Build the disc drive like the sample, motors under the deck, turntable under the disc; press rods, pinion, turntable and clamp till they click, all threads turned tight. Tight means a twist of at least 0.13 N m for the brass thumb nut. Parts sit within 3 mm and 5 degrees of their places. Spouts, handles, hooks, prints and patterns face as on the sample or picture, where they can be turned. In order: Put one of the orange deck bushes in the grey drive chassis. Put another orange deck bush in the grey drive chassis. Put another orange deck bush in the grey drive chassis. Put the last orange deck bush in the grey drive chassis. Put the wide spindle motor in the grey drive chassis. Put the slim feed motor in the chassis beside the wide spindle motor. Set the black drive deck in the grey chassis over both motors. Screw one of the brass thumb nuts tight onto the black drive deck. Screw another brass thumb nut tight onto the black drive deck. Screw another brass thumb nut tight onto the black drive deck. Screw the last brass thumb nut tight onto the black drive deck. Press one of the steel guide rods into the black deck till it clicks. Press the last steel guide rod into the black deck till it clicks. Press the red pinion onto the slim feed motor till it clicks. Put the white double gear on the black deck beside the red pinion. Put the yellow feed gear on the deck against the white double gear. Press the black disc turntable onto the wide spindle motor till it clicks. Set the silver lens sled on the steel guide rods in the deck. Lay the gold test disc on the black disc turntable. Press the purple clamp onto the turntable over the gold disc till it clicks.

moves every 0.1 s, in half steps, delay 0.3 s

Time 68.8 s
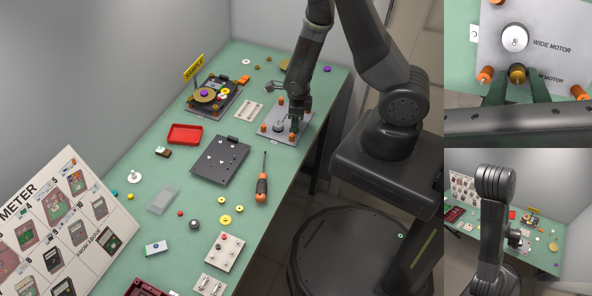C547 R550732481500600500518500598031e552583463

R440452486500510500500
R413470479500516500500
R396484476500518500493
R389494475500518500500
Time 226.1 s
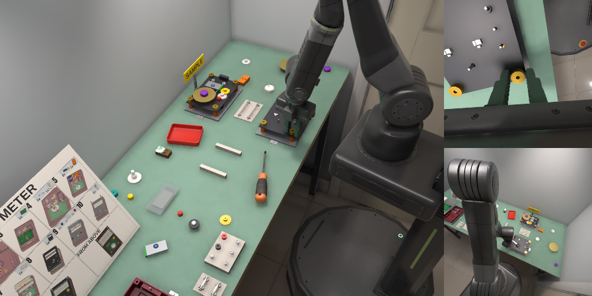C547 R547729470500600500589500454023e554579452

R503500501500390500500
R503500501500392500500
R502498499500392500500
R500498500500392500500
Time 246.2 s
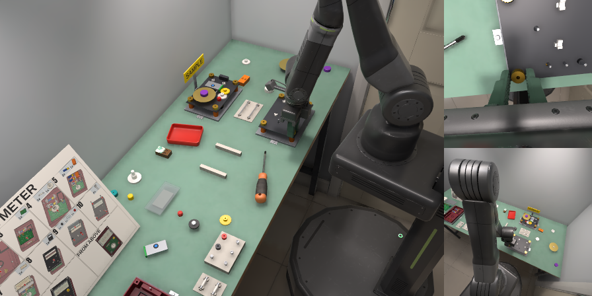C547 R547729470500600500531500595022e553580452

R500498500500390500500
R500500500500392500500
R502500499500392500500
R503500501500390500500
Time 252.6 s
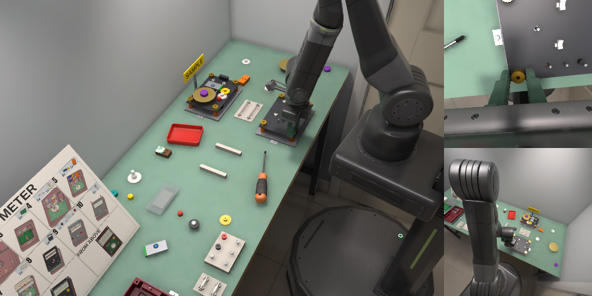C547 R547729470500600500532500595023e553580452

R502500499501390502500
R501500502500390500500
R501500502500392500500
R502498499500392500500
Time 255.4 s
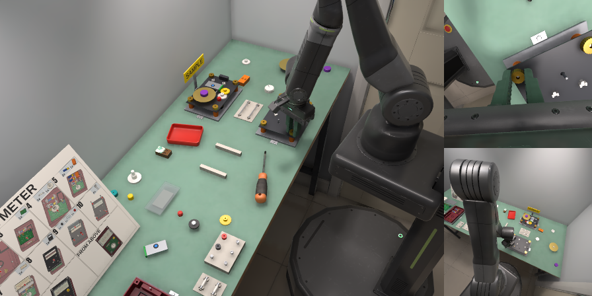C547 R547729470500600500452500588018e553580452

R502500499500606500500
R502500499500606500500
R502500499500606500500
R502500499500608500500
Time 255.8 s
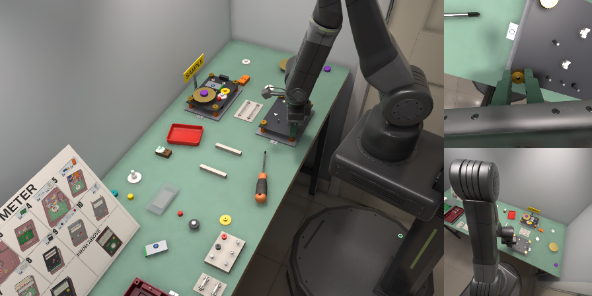C547 R547729470500600500528500596017e553580452

R502500499501606502500
R502498499501606502500
R500498500500606500500
R500500500500606500500
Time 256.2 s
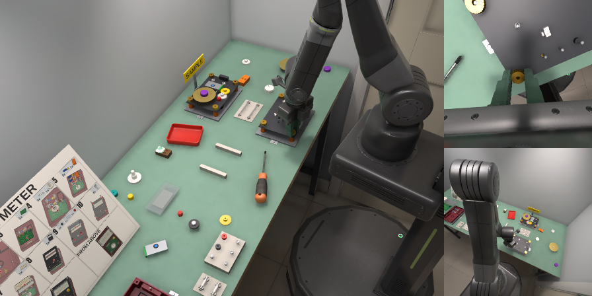C547 R547729470500600500588500547018e553580452

R500500500500608500500
R502500499501606502500
R502500499501598502500
R502498499500564500500
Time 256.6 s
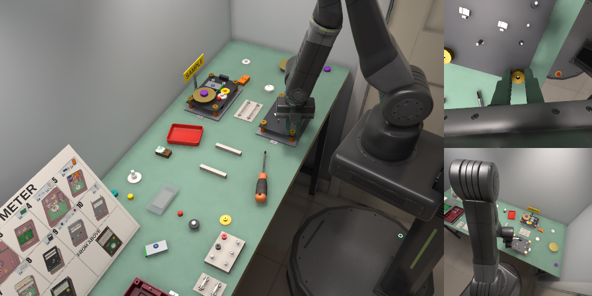C547 R547729470500600500595500470018e553580452

R503498501
hold
hold
R503498501500534500500
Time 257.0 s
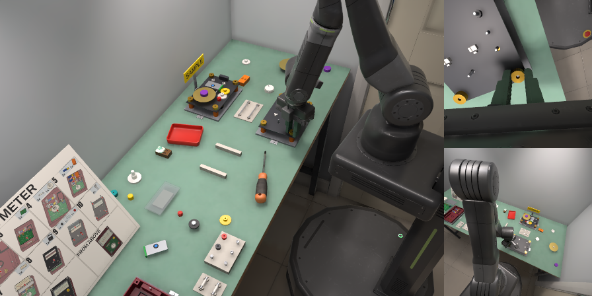C547 R547729470500600500564500423017e553580452

R503498501500562500500
R502500499500546500500
hold
hold
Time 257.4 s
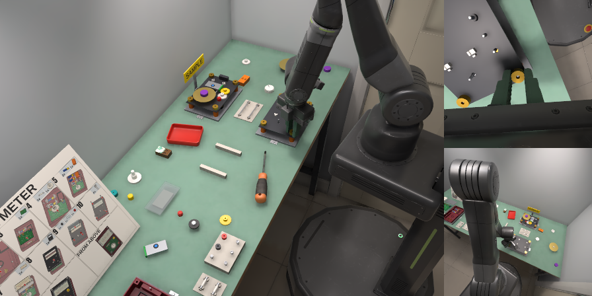C547 R547729470500600500551500414018e553580452

hold
R502500499500502500510
R502500499500502500508
hold
hold
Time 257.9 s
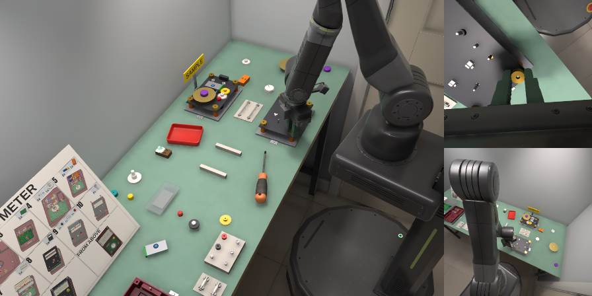C547 R547729470500600500539500408018e553580452

hold
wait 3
R503484501
R499472503
R493468512500496500500
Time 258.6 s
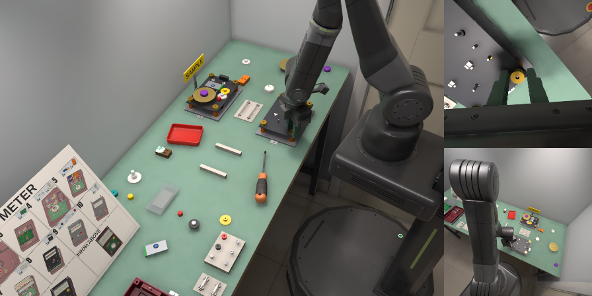C547 R547730470500600500538500407026e553580452

R481472526500488500500
R460480552500476500500
R443488576500466500490
R433494589500460500500
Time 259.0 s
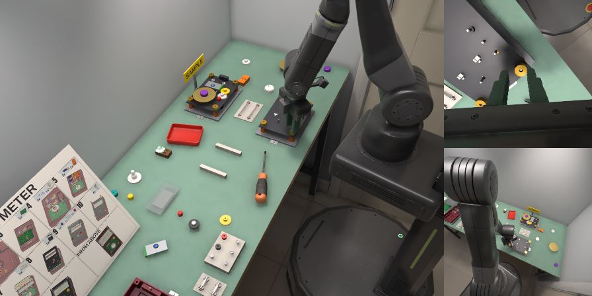C547 R545723473500600500542500409026e561576453

R431500592500458500500
R430508590500458500500
R435516583501458502500
R449528566501460502500
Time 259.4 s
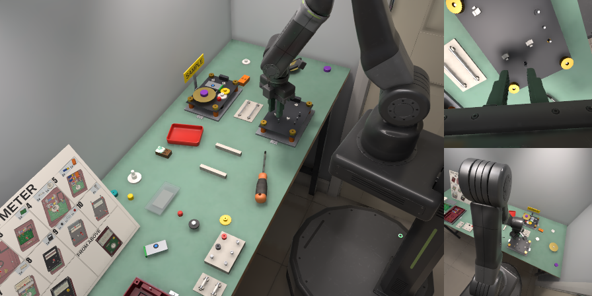C547 R531722491500600500566500425024e558579463

R466534545501464502500
R482530524503476501500
R494522510503490501500
R501512502500498500500
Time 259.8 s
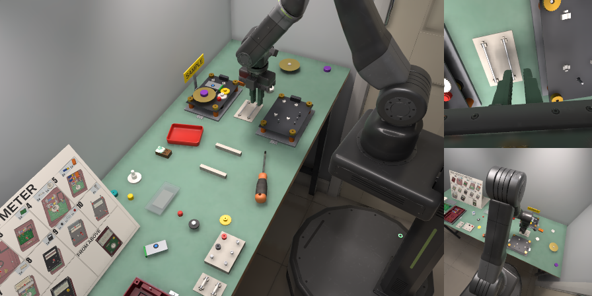C547 R519728506500600499585500448016e549588473

hold
hold
hold
hold
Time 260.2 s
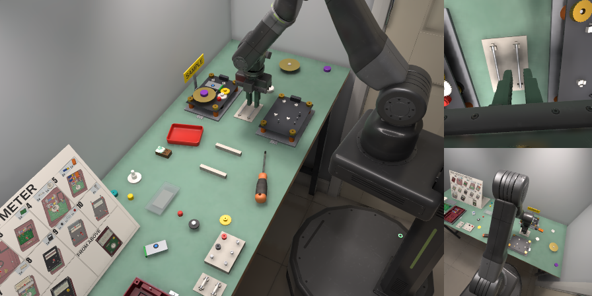C547 R519731507500600500587500452016e547590475

hold
R501498497
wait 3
R503506501
R503516501
R503524501
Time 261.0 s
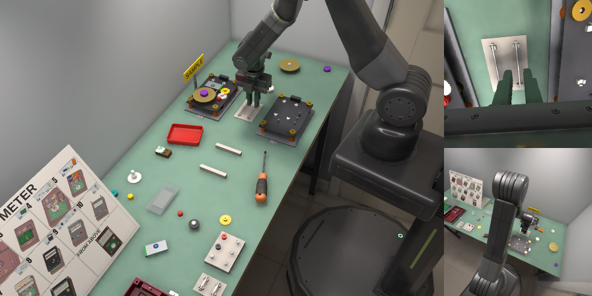C547 R519731507500600500587500451016e547590475

R502526499
R502522499
R502512499
R502504499
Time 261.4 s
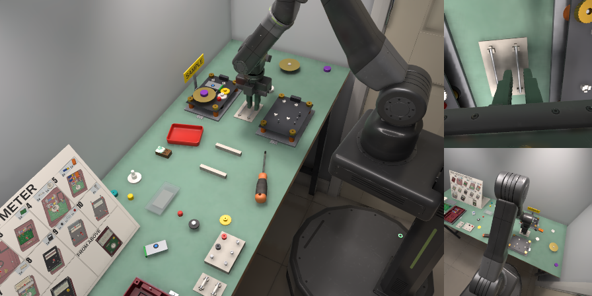C547 R519736507500600500587500451016e544593477

hold
hold
R502500499500500500484
hold
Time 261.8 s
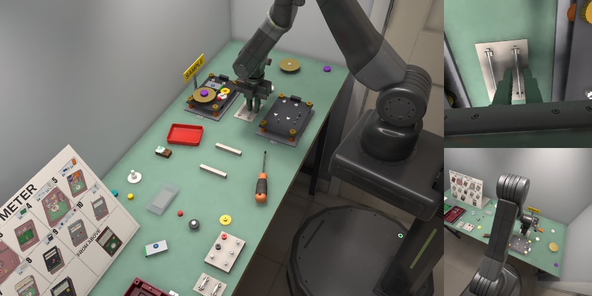C547 R519738507500600500587500451016e542595477

hold
hold
hold
hold
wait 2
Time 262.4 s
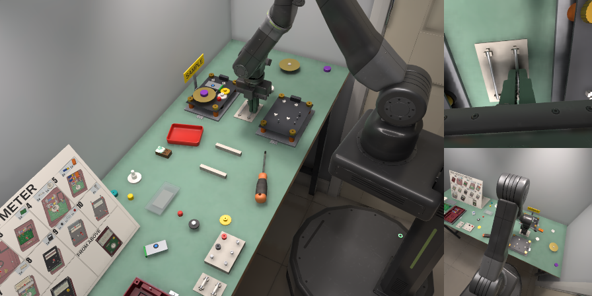C547 R519738507500600500587500451003e542595477

R502484499
R504466498
R517442494
R534428488
R566438476
R592460466
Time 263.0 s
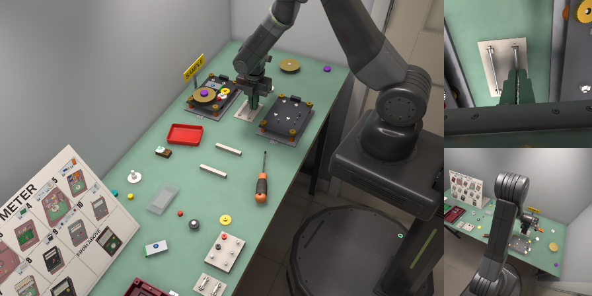C547 R520731507500600500587500451003e547589475

R601482461
R598498463
R579510470
R556516478
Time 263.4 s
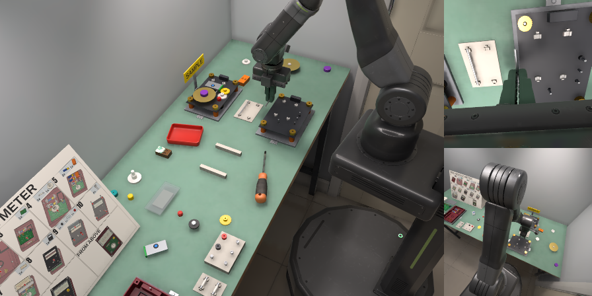C547 R538721500500600500587500451003e561579469

R530520488
R512520497
R502512499
hold
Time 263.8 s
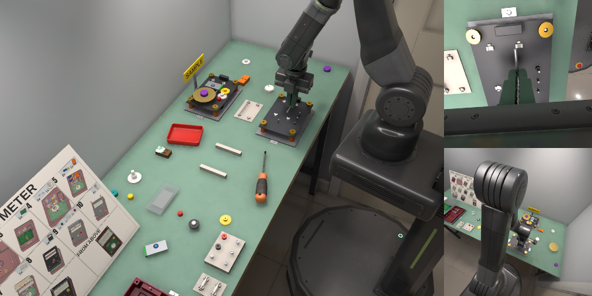C547 R550725495500600500587500451003e563578469

hold
hold
R502508499
R502514499
R500514500
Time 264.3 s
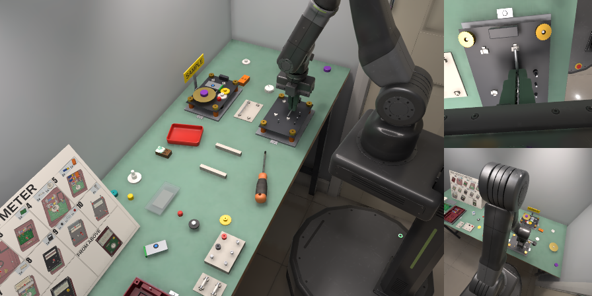C547 R550726495500600500587500451003e561579470

R500508500
R503504501
hold
R501500497
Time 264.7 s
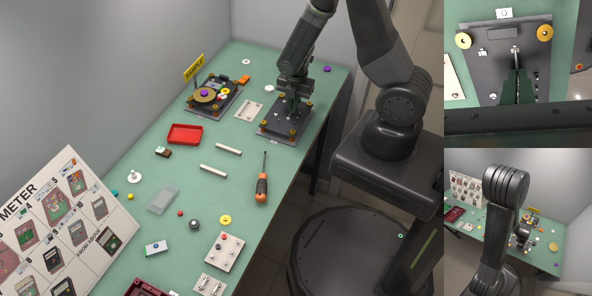C547 R550729495500600500587500451003e558581472

hold
R501502497
R502502499
hold
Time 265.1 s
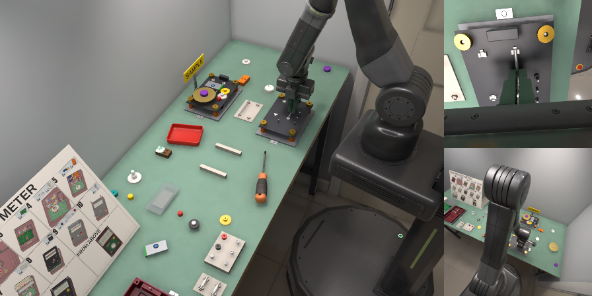C547 R550729495500600500587500451003e558581472

hold
R500506500
R502510499
R502516499
R502520499
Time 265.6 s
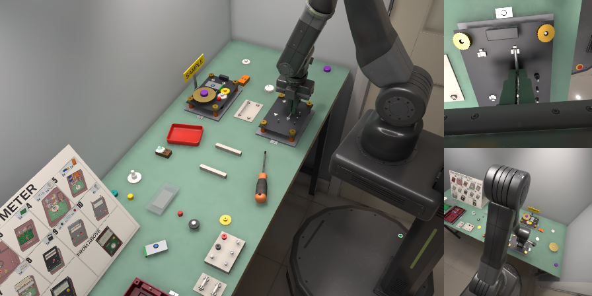C547 R550730495500600500587500451003e558582472

hold
hold
hold
R502508499
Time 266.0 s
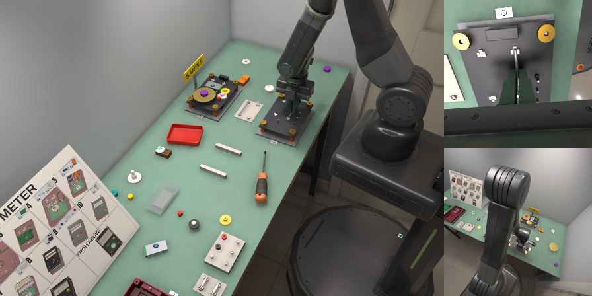C547 R550730495500600500587500451003e557582473

R502500499
R502496499
R502494499
hold
hold
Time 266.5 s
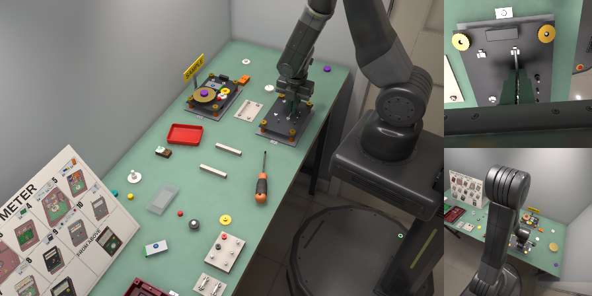C547 R550730495500600500587500451003e557582473

R502496499
R502496499500500500510
R502498499500500500508
hold
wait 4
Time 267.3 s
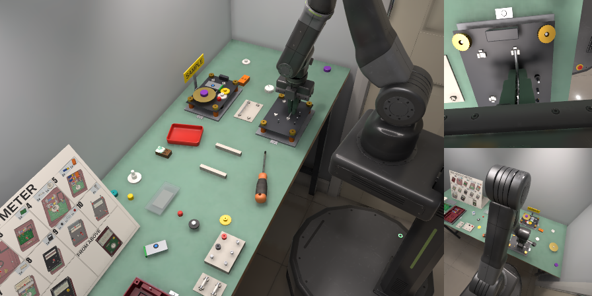C547 R550730495500600500587500451011e557582473

hold
R500486500
R500472500
R492466502
R479468508
R450476521
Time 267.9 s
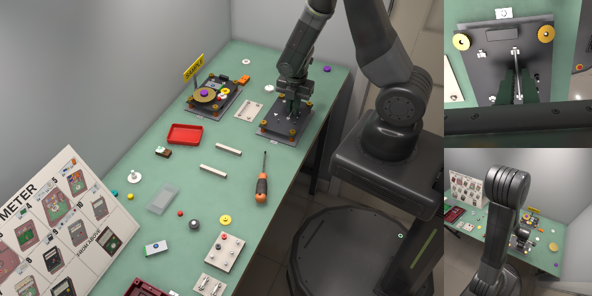C547 R550728495500600500587500451011e560580471

R424486531500500500505
R405494538
R398500541
R400508540
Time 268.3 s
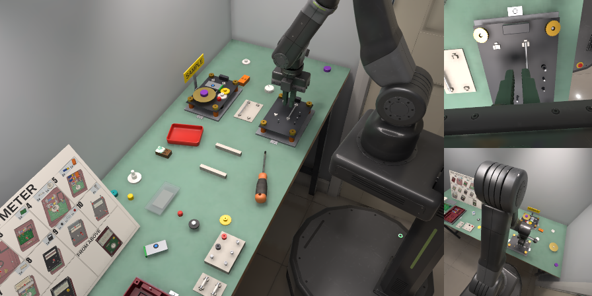C547 R542722499500600500587500451011e562579469

R407516537
R428528530
R452536520
R476530511
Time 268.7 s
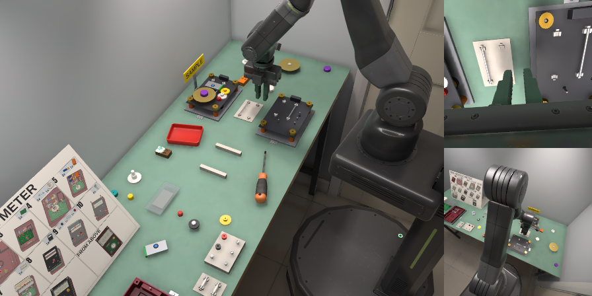C547 R520723508501600500587499451016e551586473

R493520503
R500510500
R502504499
hold
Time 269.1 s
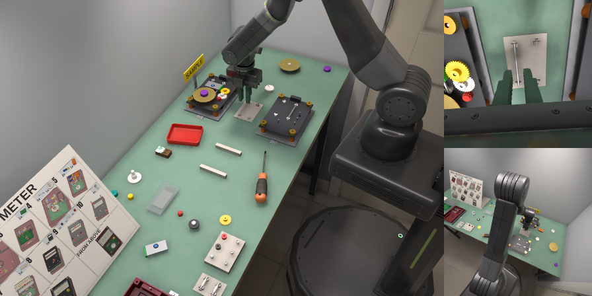C547 R511730512501600500587499451016e544593476

hold
R502506499
R504516498
R502524499
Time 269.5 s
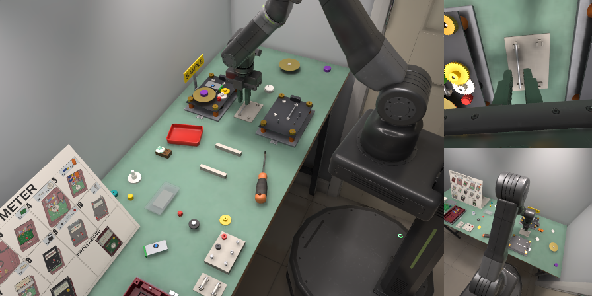C547 R511731512500600500587500451016e544593477

R502526499
R502522499
R502512499
R502504499
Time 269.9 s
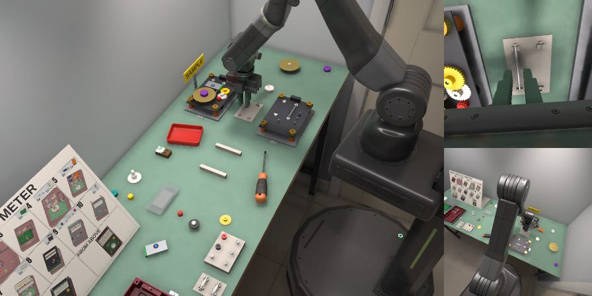C547 R511736512500600500587500451016e541596478

hold
R502500499500500500484
hold
hold
hold
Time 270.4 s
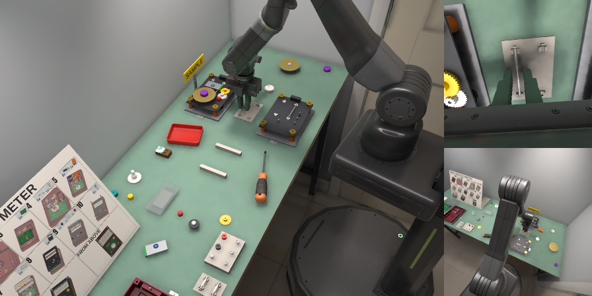C547 R511738511500600500587500451016e540597479

hold
hold
hold
hold
R502484499
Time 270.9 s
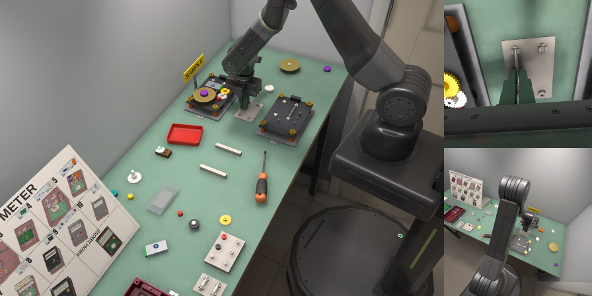C547 R511738511500600500587500451003e540598479

R504468498
R515444495
R531430490
R560436478
R587456468
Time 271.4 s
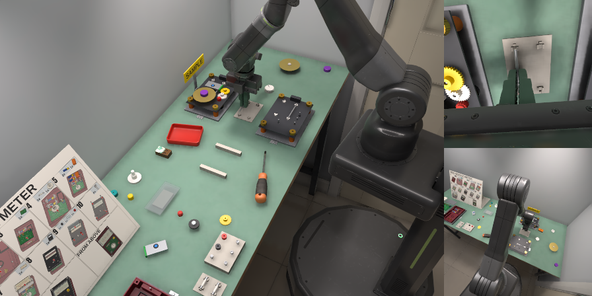C547 R512731511500600500587500451003e544593476

R597480466
R592498466500500500500
R575510471
R554516479
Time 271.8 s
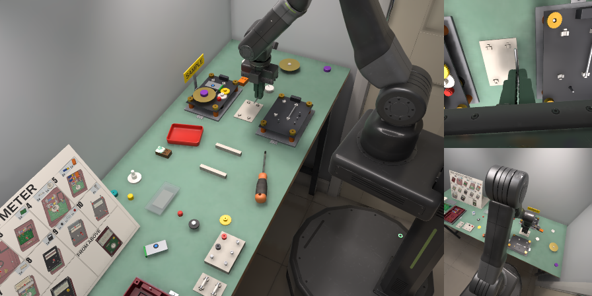C547 R529721505500600500587500451003e557581471

R531520490
R512520497
R502514499
hold
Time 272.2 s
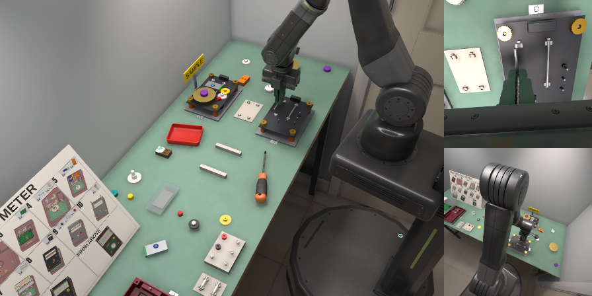C547 R541725501500600500587500452003e560580471

hold
hold
R502506499
R500512500
R500512500
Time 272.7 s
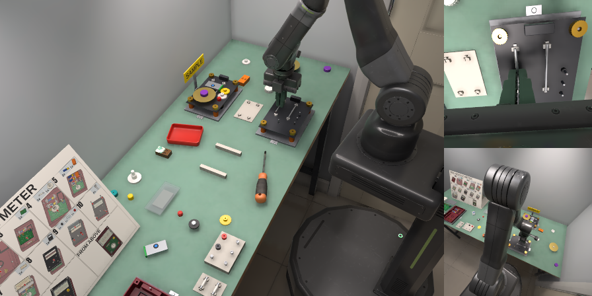C547 R541726501500600500587500452003e558581472

R502508499
R502504499
R502502499
hold
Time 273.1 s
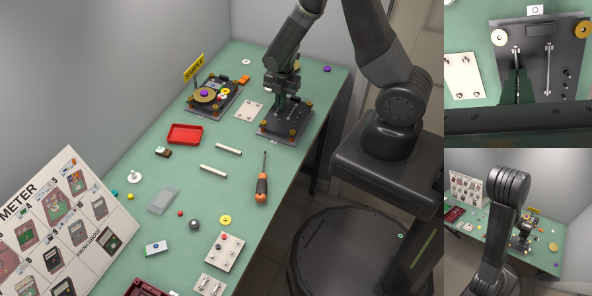C547 R541729501500600500587500452003e556583473

R501500497
hold
R502502499
hold
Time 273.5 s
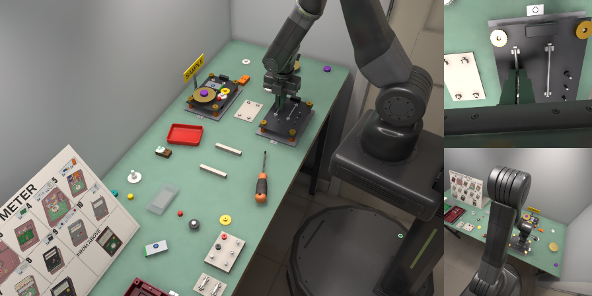C547 R541729501500600500587500451003e555583474

hold
R502506499
R502510499
R502516499
R502520499
hold
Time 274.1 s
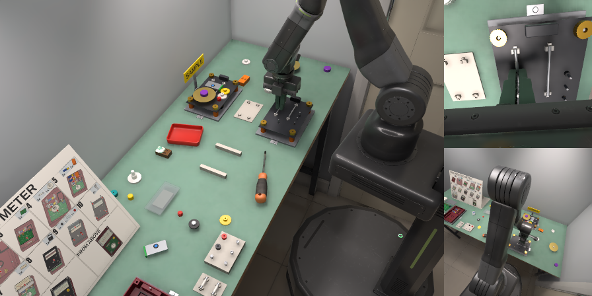C547 R541730501500600500587500452003e555584474

hold
hold
R502508499
R502500499
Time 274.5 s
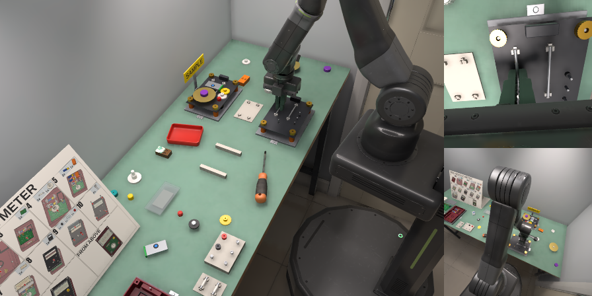C547 R541730501500600500587500452003e555584474

R502496499
R502494499
hold
hold
R502496499
